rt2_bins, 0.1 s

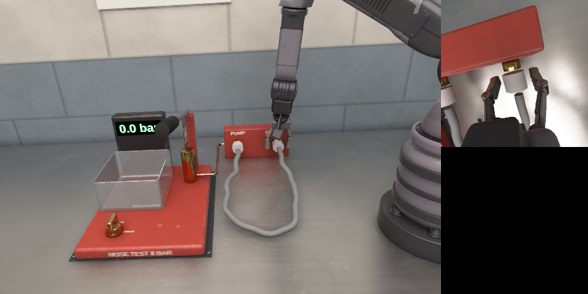R 424 -42 60, 26 -25 -93, -70 -71 0, 46. Camera -89 667 461, 67 -62 -42, -70 -72 -5

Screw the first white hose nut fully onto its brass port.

0 128 128 132 128 128 128 126
